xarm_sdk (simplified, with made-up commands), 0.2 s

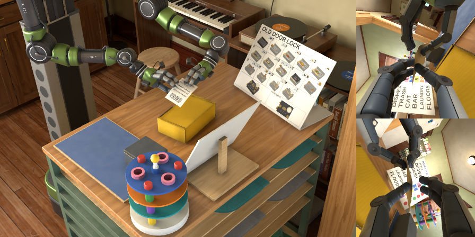R 600 21 194, 100 5 1, 1 -26 97, 17, tips 0 -19 146, 12 15 147, -12 16 147. L 629 73 188, 13 -99 0, -26 -3 -97, 0, tips 0 5 145, 12 -7 146, -12 -8 146. Base. Camera 1597 -1097 1160, -53 60 -60, 77 64 -4
right.set_servo_cartesian([600.1, 20.8, 193.9, 89.7, -14.8, 92.9])
right.set_gripper_position(118)
right.move_thumb(0.0, -18.9, 145.8)
right.move_index(11.5, 15.4, 146.6)
right.move_middle(-11.5, 15.9, 146.9)
left.set_servo_cartesian([628.5, 73.4, 187.5, -90.2, -15.0, -172.4])
left.set_gripper_position(0)
left.move_thumb(0.0, 5.0, 145.1)
left.move_index(11.5, -7.4, 146.1)
left.move_middle(-11.5, -7.9, 146.4)
base.move(0.0, 0.0, 0.0)

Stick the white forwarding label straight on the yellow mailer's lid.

right.set_servo_cartesian([592.0, 20.2, 194.2, 89.7, -14.8, 92.9])
right.set_gripper_position(110)
right.move_thumb(0.0, -18.1, 145.4)
right.move_index(11.5, 15.5, 146.6)
right.move_middle(-11.5, 16.0, 146.8)
left.set_servo_cartesian([629.1, 74.3, 187.9, -90.2, -15.0, -172.3])
left.move_thumb(0.0, -6.5, 139.4)
left.move_index(11.5, 0.5, 142.9)
left.move_middle(-11.5, 1.3, 142.7)
base.move(0.0, -0.1, 0.0)
